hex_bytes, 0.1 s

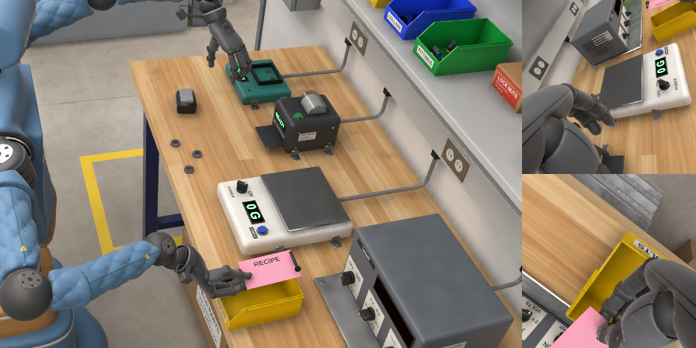R 110 1218 1006, 97 0 25, 2 100 -7, 0, tips 17 42 122, 24 56 124, 6 53 124, -13 51 121. L 25 1076 1610, 1 100 0, -76 1 65, 76, tips 16 0 124, 28 -93 125, 6 -93 125, -17 -93 121. Camera 1346, 8 67 74, 99 -12 0

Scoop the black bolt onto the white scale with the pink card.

7827CD8397E77FE7DAFFF800800800800800800800800800800800800800800800800800800357800800800800800800800800800800800800
